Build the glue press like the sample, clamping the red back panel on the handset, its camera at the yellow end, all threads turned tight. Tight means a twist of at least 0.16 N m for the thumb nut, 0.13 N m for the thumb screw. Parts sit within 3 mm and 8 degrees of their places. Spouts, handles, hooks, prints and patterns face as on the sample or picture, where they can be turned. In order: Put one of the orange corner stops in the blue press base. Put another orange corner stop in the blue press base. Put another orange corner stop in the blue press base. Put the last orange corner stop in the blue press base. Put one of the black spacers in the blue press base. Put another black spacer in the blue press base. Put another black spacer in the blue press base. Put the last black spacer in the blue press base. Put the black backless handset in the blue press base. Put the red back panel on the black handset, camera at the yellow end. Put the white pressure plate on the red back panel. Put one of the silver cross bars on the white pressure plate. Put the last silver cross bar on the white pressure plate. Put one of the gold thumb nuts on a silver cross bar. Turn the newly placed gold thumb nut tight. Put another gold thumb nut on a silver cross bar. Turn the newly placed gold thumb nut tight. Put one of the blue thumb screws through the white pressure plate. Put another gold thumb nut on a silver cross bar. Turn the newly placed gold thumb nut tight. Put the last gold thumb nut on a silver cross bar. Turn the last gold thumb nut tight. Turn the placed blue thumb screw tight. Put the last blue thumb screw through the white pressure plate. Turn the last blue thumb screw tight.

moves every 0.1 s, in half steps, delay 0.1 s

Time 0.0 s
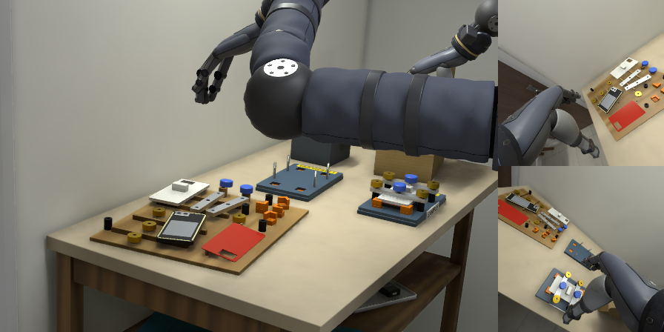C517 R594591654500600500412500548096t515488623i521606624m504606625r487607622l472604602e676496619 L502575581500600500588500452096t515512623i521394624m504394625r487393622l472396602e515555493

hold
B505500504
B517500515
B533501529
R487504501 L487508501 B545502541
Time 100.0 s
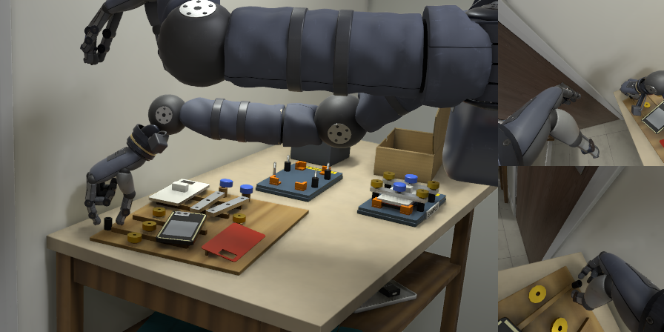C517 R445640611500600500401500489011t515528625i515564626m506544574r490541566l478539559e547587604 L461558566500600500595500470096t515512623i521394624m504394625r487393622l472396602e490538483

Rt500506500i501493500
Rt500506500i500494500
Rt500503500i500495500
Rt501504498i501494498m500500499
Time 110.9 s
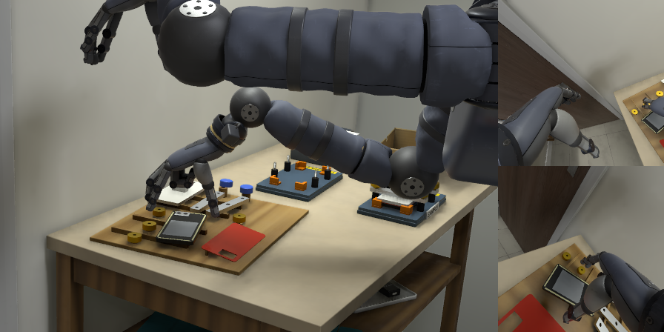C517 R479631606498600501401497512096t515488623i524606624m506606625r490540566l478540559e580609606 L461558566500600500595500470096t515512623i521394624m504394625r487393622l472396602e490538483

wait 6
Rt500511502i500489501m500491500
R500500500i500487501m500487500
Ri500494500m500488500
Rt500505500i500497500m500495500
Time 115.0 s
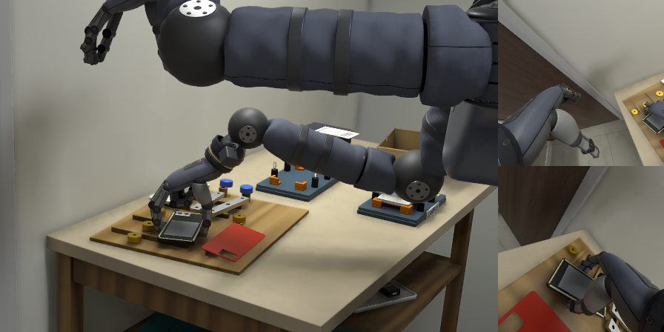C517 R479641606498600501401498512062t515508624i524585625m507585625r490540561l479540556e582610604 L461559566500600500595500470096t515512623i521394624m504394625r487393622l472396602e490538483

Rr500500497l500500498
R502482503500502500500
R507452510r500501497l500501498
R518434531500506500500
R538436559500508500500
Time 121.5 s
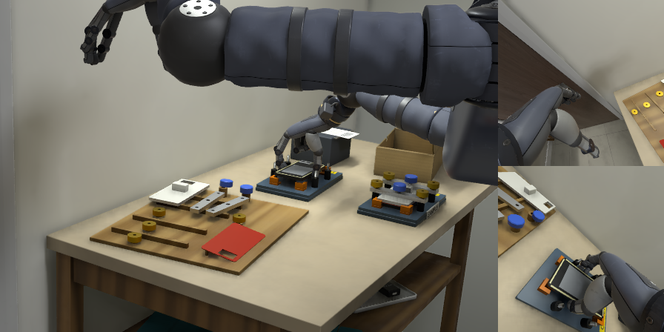C517 R537637697500600505411498545062t515507624i524584625m506585625r490542556l478542551e618597632 L461559566500600500595500470096t515512623i521394624m504394625r487393622l472396602e490538483

R500494500
hold
hold
hold
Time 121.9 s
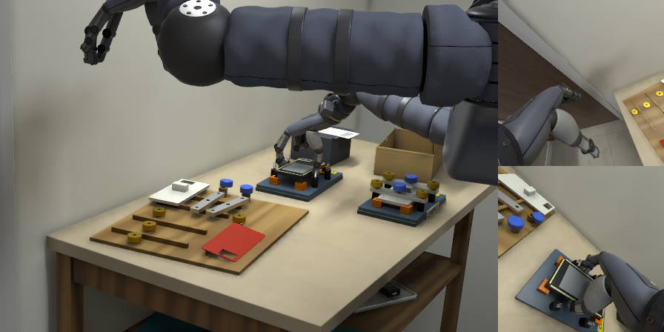C517 R537636697500600505411498545062t515507624i524584625m506585625r490542556l478542551e618597632 L461559567500600500595500470096t515512623i521394624m504394625r487393622l472396602e490538483

hold
R500498500502502496500
R502498499504504495500
R502498499
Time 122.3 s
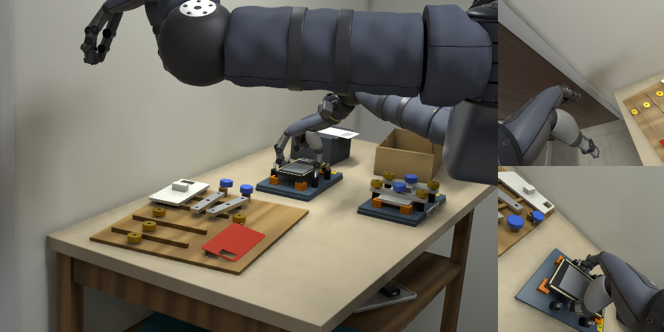C517 R537636697502600506411499546062t515507624i524584625m506585625r490542556l478542551e618597632 L461559567500600500595500470096t515512623i521394624m504394625r487393622l472396602e490538483

R501502497502500499500
R499504498
R500506500
R500506500
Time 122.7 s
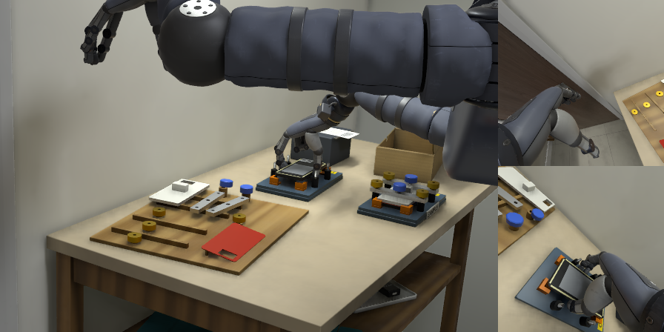C517 R537638697502600507411499546062t515507624i524584625m506585625r490542556l478542551e617597632 L461559567500600500595500470096t515512623i521394624m504394625r487393622l472396602e490538483

R501506497
R501506497
R502506499
R500506500
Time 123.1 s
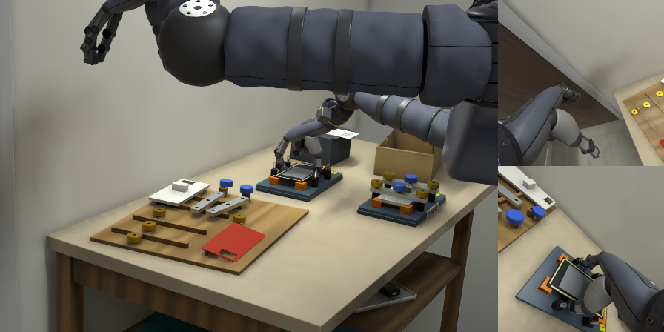C517 R537639697502600507411499546062t515507624i524584625m506585625r490542556l478542551e617597632 L461559567500600500595500470096t515512623i521394624m504394625r487393622l472396602e490538483

R499504498
R499502498
hold
hold
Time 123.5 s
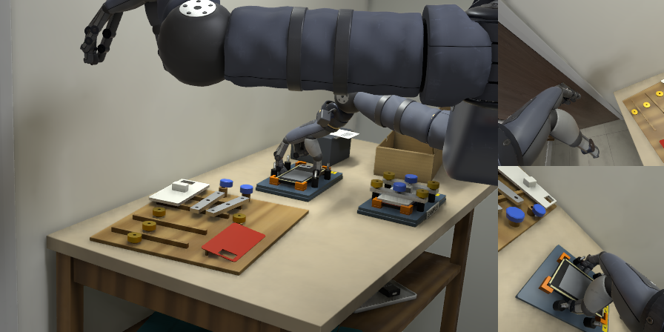C517 R537640697502600507411499546062t515507624i524584625m506585625r490542556l478542551e617598631 L461558567500600500595500470096t515512623i521394624m504394625r487393622l472396602e490538483

Rt501522498i499489499m500489498
Rt500506500i500497500m500497500
Rt500499500i500501500m500501500
Rt500498500i500502500m500502500
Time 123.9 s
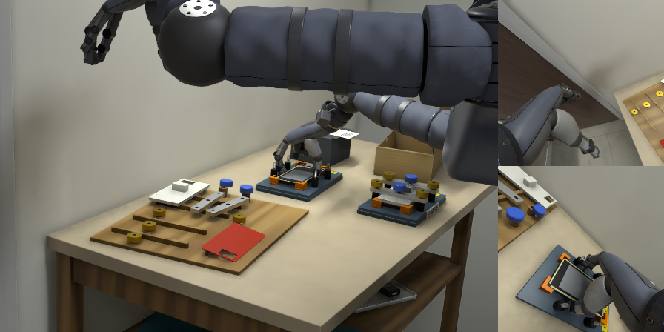C517 R537640697502600507411499546065t515505624i524585625m506585625r490542556l478542551e617598631 L461559567500600500595500470096t515512623i521394624m504394625r487393622l472396602e490538483

Rt500497500i500504500m500503500
R502500499t500496500i500504500m500504500
Rt500496500i500506500m500505500r500498503l500500503
Rt500498500r500498506l500499504
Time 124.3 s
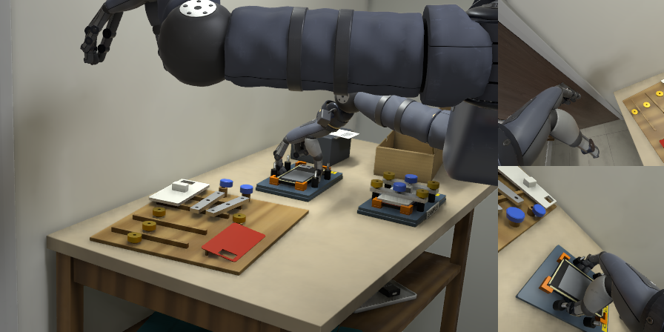C517 R537640697502600507411499546074t515501624i524590625m506590625r490542557l478542552e617598631 L461558566500600500595500470096t515512623i521394624m504394625r487393622l472396602e490538483

R500500500i500502500l501498506
Rl501499503
R500492500t500501500r500500502l500500502
R500466500r500500502l500500502
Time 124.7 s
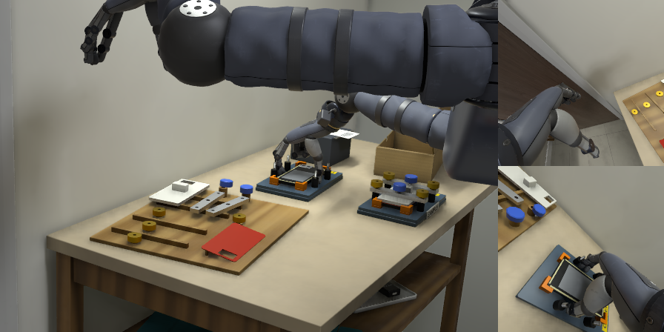C517 R537640697502600507411499546076t515501624i524592625m506592625r490540562l478540557e617597631 L461559566500600500595500470096t515512623i521394624m504394625r487393622l472396602e490538483

R498440497500496500500
R496440486499484498500r500500502
R495456477499474498500r500500502
R490472471499466498500l501499501
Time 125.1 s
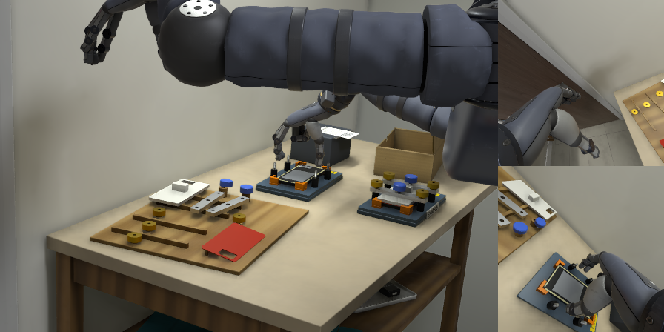C517 R536629694502600507407499536076t515501624i524592625m506592625r490540565l478540559e619594635 L461558566500600500595500470096t515512623i521394624m504394625r487393622l472396602e490538483

R487482465497464499500
R486488461497462499500
R487492458499462498500
R485494459500462500500
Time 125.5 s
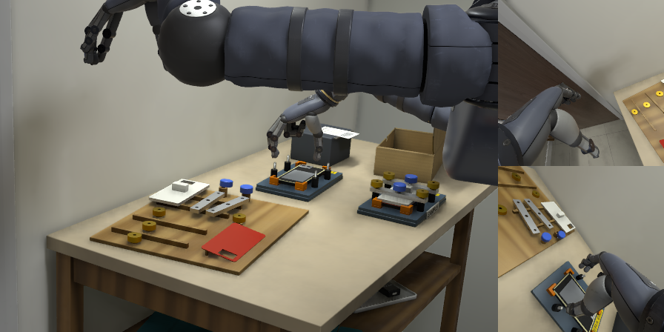C517 R533626686501600506400501509076t515501624i524592625m506592625r490540566l479539559e620591638 L461559566500600500595500470096t515512623i521394624m504394625r487393622l472396602e490538483

R486494461498464501500
R486496461497464499500e486498504
R485498459499462498500
R485500459499462498500
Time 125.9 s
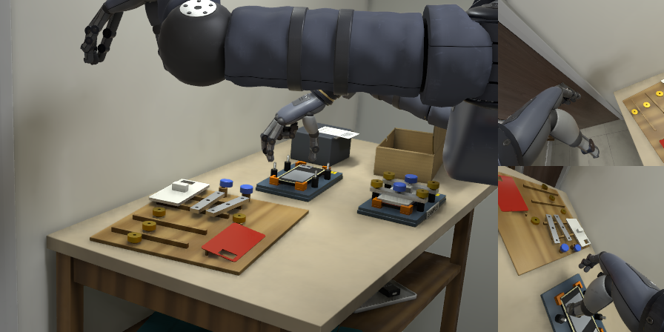C517 R530625677500600506402501481076t515501624i524592625m506592625r490540566l479539559e617590639 L461558566500600500595500470096t515512623i521394624m504394625r487393622l472396602e490538483

R486498461499464498500
R485498459499464498500
R485498459499462498500
R488500460499462498500
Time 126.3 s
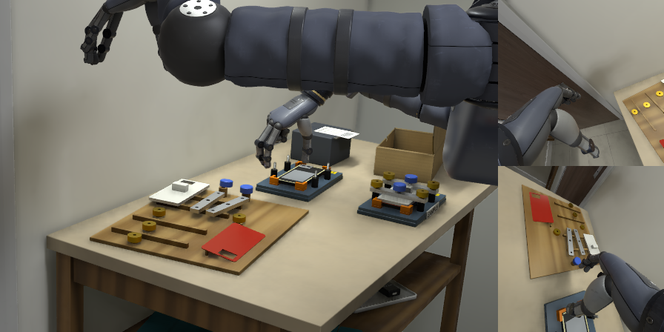C517 R527625668500600506411502454076t515501624i524592625m506592625r490540566l479539559e614589640 L461558566500600500595500470096t515512623i521394624m504394625r487393622l472396602e490538483

R486500461499464498500
R485500459499464498500
R485498459499462498500
R485500459500462500500
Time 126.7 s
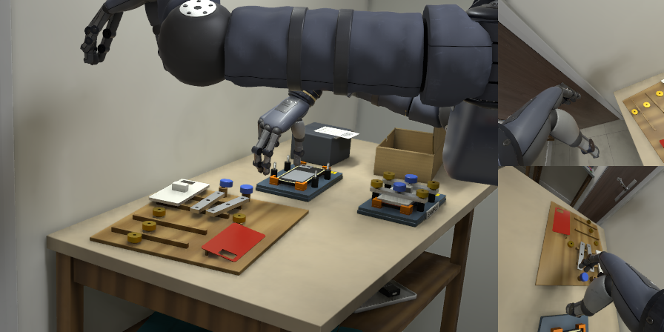C517 R524625659499600505428503431076t515501624i524592625m506592625r490540566l479539559e608588642 L461558566500600500595500470096t515512623i521394624m504394625r487393622l472396602e490538483

R485500459500464500500
R487500458499464498500
R487500458501462497500
R485500459501462497500
